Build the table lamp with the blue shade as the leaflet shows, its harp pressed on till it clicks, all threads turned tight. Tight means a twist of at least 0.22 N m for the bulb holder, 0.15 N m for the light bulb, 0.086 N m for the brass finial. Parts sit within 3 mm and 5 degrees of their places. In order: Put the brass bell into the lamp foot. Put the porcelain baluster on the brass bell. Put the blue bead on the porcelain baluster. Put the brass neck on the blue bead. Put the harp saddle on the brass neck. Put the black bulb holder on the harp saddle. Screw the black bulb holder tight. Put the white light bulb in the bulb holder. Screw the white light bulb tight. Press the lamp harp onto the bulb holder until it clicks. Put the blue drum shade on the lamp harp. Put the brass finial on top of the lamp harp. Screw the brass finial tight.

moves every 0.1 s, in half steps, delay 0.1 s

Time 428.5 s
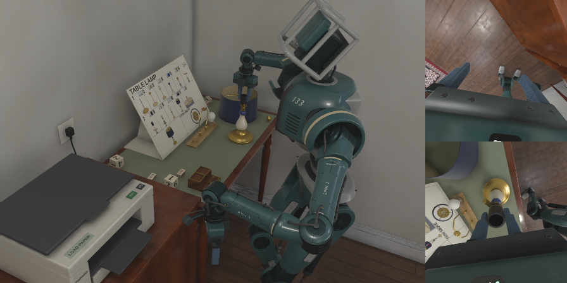C532 R544733722500600500572500430034e617684705 L506750496500600500487500599110e571696458

R498500501501574502500
R498500501500532500500
hold
hold
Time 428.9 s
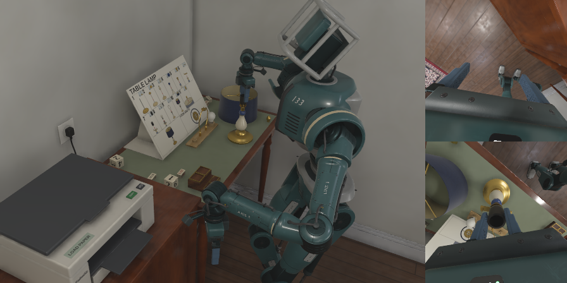C532 R544733722500600500536500407034e617686705 L506750496500600500487500599110e571696458

R498500501500502500515
hold
hold
hold
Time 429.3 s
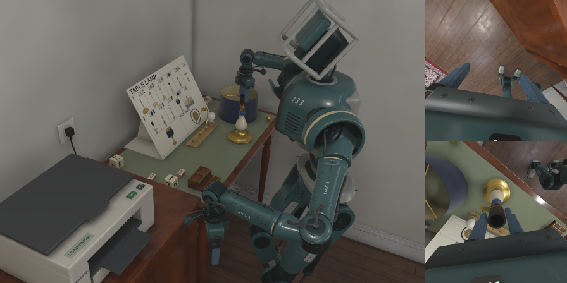C532 R544733722500600500535500407044e616685705 L506750496500600500487500599110e571696458

hold
hold
R500486500
R500468500e499484506
R500446500500498500500e503458510
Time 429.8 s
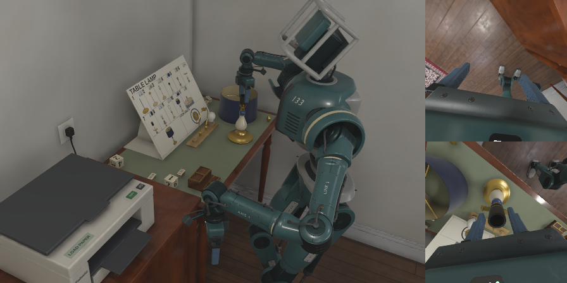C532 R544731722500600500535500406049e616684705 L506750496500600500487500599110e571696458

R497430502500494500510e498444514
R476420515500474500500e475436523
R453428530500454500500e453434530
R426470545500444500500e426446535
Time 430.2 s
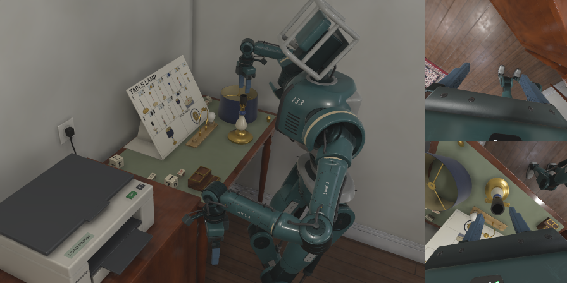C532 R543719723500600500542500409059e615675708 L506750496500600500487500599110e571696458

R410520557500442500500e412466533
R408558561500442500500e403488527
R413574560500442500500e404500519
R421584554501440502500
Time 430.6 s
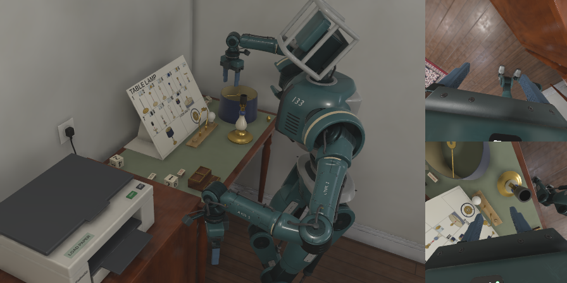C532 R525719734500600499575499434059e598667715 L506750496500600500487500599110e571696458

R429594548503440500500
R443602540503442500500
R453602535501444502500
R469594525501450502500
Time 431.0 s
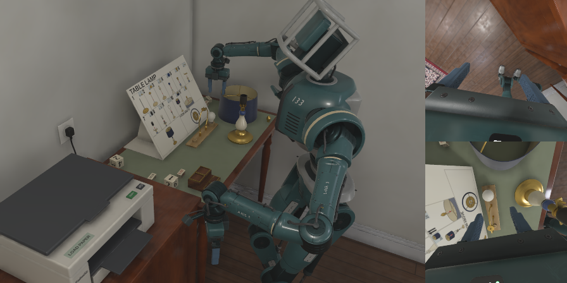C532 R510738744501600499596499471059e578667717 L506750496500600500487500599110e571696458

R482580516503458500500
R493560508503470500500
R498540504501480502500
R501526502500490500500
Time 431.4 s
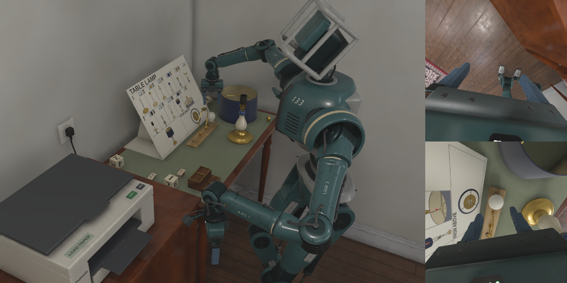C532 R505755747500600500600500501059e565668715 L506750496500600500487500599110e571696458

R501516502500496500500
R500508500
R500504500
hold
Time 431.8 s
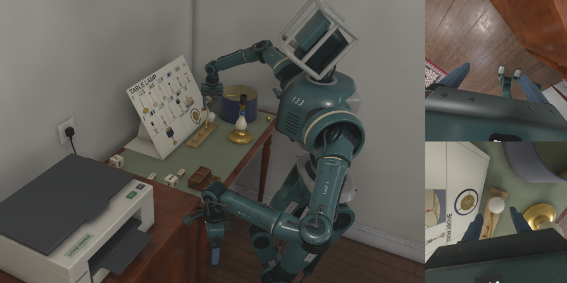C532 R505759748500600500600500506059e563669715 L506750496500600500487500599110e571696458

hold
hold
R501512502
R504528502
R504550502
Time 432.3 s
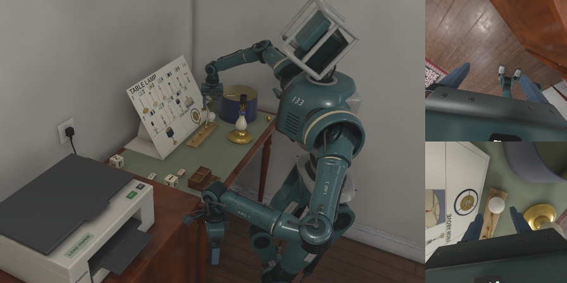C532 R506761748500600500600500506059e561669714 L506750496500600500487500599110e571696458

R500562500
R500554500
R500538500
R500518500
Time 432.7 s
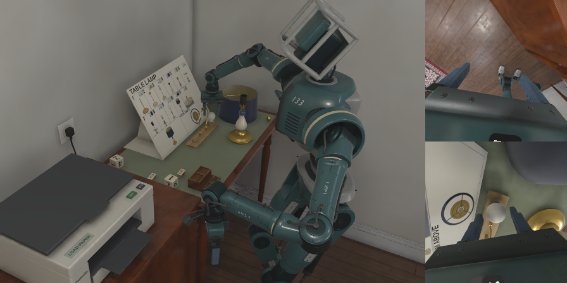C532 R506771748500600500600500506059e556673712 L506750496500600500487500599110e571696458

hold
R500500500
R500500500500500500483
hold
hold
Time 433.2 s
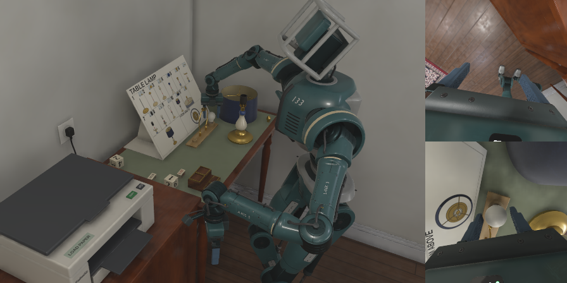C532 R506773748500600500600500506054e554674712 L506750496500600500487500599110e571696458

hold
R500500500500500500497
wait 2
R500484500
R500466500
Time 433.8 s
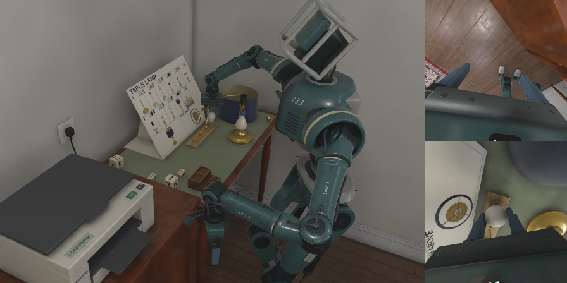C532 R506773748500600500600500506043e554674712 L506750496500600500487500599110e571696458

R501442502
R500420500
R501396494
R504384489500496500500
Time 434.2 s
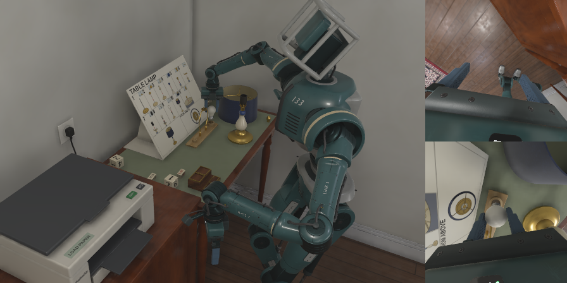C532 R506762748500600500600500506043e561670714 L506750496500600500487500599110e571696458

R509388486500478500500
R512400483499456498500e552500503
R513414480499438498500e541504502
R513422478499426498500e536506501
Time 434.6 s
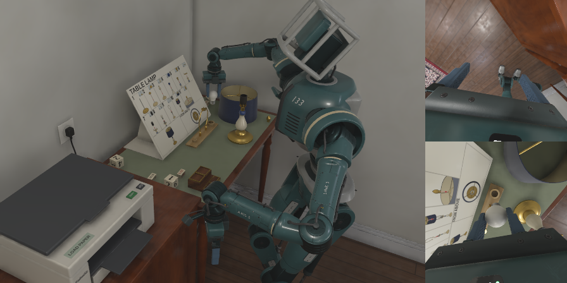C532 R508739745500600500598500521043e575667717 L506750496500600500487500599110e571696458

R515428474499420498500
R517430470499420498500
R521434464499422498500
R526436461499422498500
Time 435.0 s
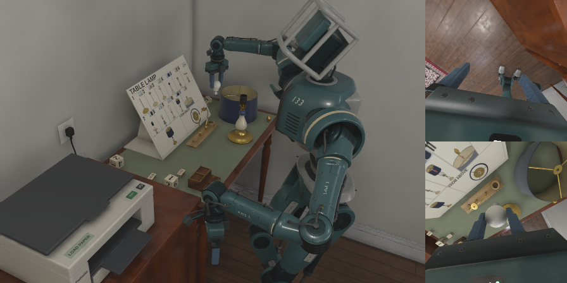C532 R511723740500600500572500570043e582668717 L506750496500600500487500599110e571696458

R531442457499422498500
R535448454499422498500e536512495
R545460447499428498500e545516494
R557470445498440501500e556504491
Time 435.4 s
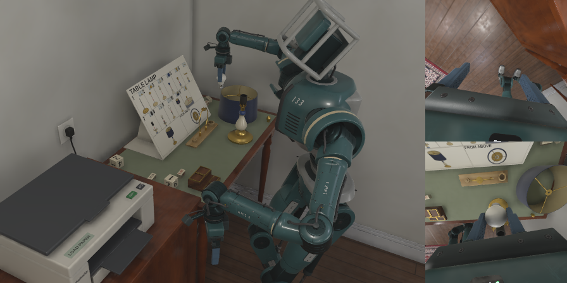C532 R518710730500600500516500599043e592669716 L506750496500600500487500599110e571696458

R569490456499464498500e572490486
R575508470e576484481
R562516483e566480481
R544512495
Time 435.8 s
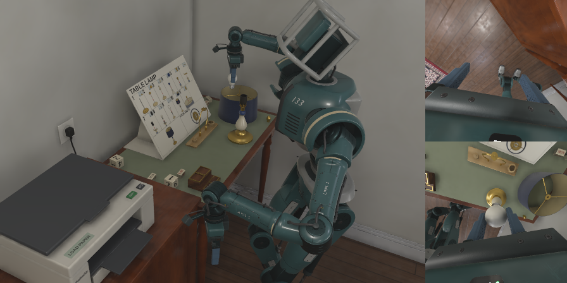C532 R532709721500600501494499600043e607667712 L506750496500600500487500599110e571696458

R522510499
R507512500
R500510500
hold
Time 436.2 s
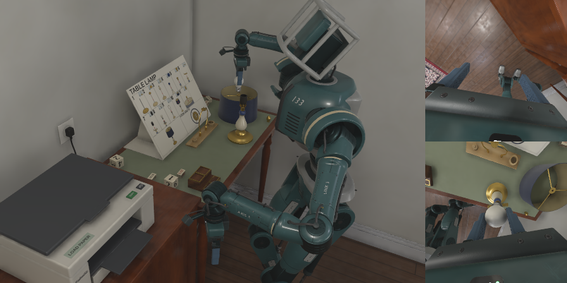C532 R537711721500600500494500600043e610666711 L506750496500600500487500599110e571696458

hold
R500500500
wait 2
R514502502498500491500
R527504503498500481500e496478501
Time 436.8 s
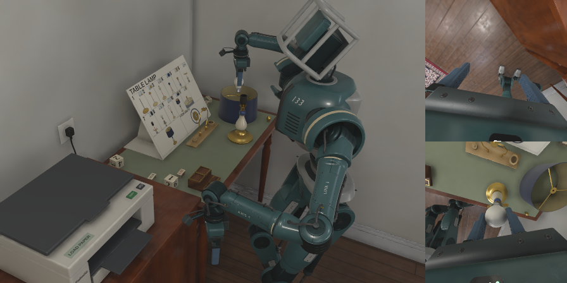C532 R537712721503600500494501600043e609666711 L506750496500600500487500599110e571696458

R536510501499500476500e494468502
R536518501499500476500e490474503
R524526502498500484500e494488502
R508530501e496494501
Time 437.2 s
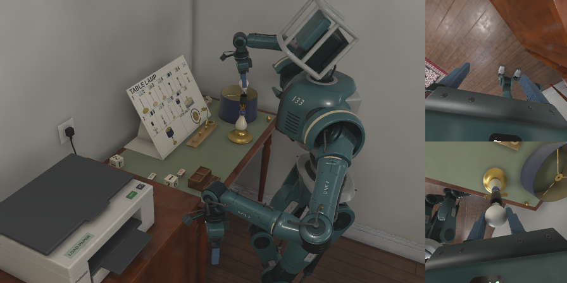C532 R544715722518598498495503600043e608661711 L506750496500600500487500599110e571696458

R502526499e500500500
R502524499
R503524500
hold
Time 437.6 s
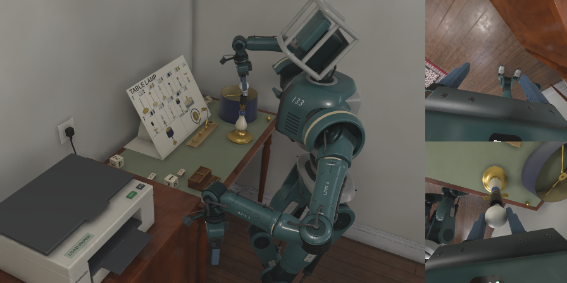C532 R543718721518598499494502600044e608661711 L506750496500600500487500599110e571696458

hold
hold
R503512500500522497500
R503512500500546497500
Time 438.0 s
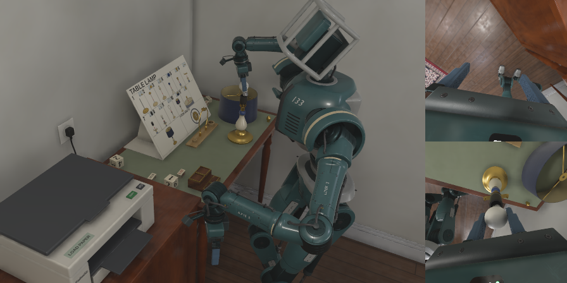C532 R543718721518598498496502600044e608661712 L506750496500600500487500599110e571696458

R502512499500558500500
R503510498500560500500
R504510499500560500500e506508498
R504508499499558498500
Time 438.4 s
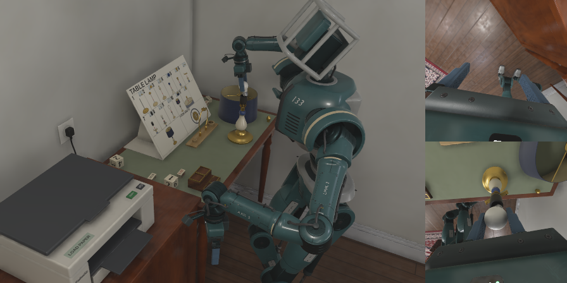C532 R543719721516598492535502594044e608660712 L506750496500600500487500599110e571696458

R503508500499558498500
R503508500500558500500
R502506499500560500500
R503506500500556500500
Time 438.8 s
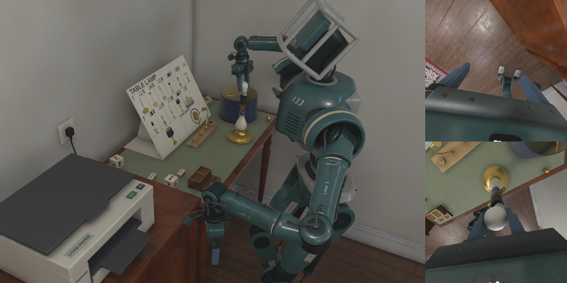C532 R543719721511598486570502571043e609661711 L506750496500600500487500599110e571696458

R503506500500536500500
hold
hold
hold
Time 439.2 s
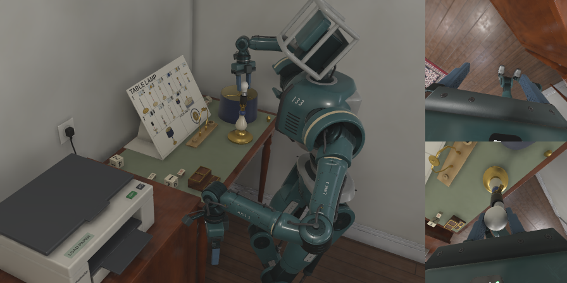C532 R543719721508598484583502555043e611661710 L506750496500600500487500599110e571696458

R503506500499502498510
hold
R501504502500500500500
hold
R500498500503480500500e498506501
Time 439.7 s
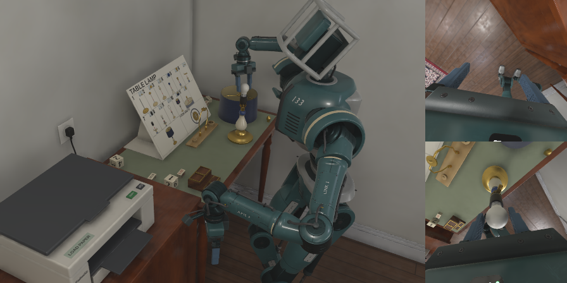C532 R543720721508598483584502555053e611661710 L506750496500600500487500599110e571696458

R498496501507444502500
R498494501509416506500
R498496501509406508500e508500497
R500500500506406511500
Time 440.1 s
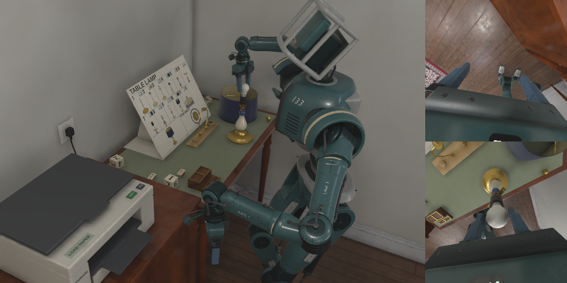C532 R543719721510599491560501580053e610661710 L506750496500600500487500599110e571696458

R500500500504406512500
R500500500501406512500e523510490
R498500501500406513500
R498502501497406510500
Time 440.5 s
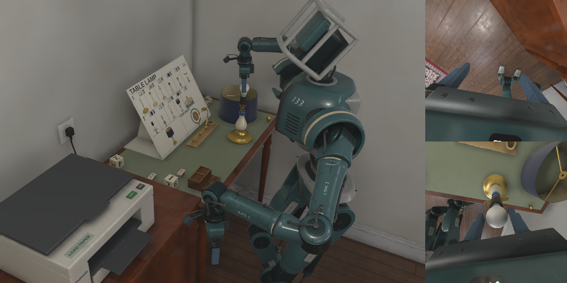C532 R543719721504600500488500599053e615663708 L506750496500600500487500599110e571696458

R500500500498406504500e509504496
R500500500500406500500
R500500500500404500500
R500500500499404498500e498504501
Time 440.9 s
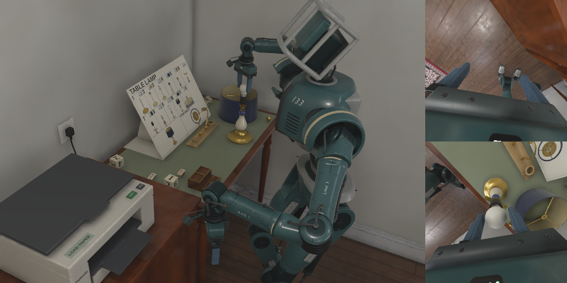C532 R543719721500600500434500575053e617663708 L506750496500600500487500599110e571696458

R500500500499406498500
R500500500500406500500
R500500500500406500500e500504500
R500500500500406500500
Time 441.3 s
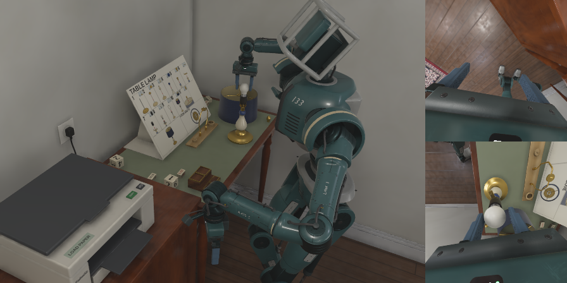C532 R543719721500600500401500516053e616663708 L506750496500600500487500599110e571696458

R500500500500406500500
R500500500500426500488
R500500500500462500500
hold
